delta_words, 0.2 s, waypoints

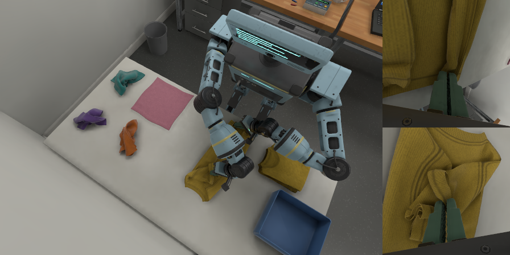R 115 1056 236, -48 87 8, -86 -49 16, 5. L 256 1071 500, -51 76 41, -60 -65 46, 2. Base. Camera 1898, 1 91 41, 100 -1 0

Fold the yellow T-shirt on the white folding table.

R right 2 down 12 near 2 ccw 2 tipleft 1 open 2 L right 1 down 5 near 1 tipaway 1 tipleft 1 close 2 B500500500
